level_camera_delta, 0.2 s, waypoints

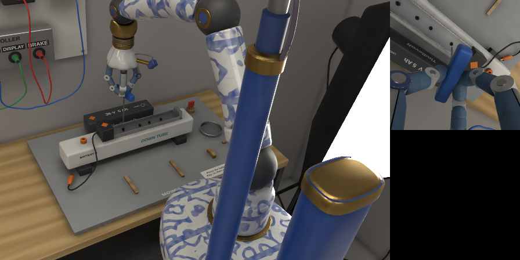R -132 725 1091, 0 100 -3, -75 -2 -66, 9, tips 0 -18 145, 6 8 142, -3 8 141. Base. Camera 1797, 7 61 79, 99 -11 0

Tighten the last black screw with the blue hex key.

R501497498500441500527t500536474i468477463m529476466 B500500500
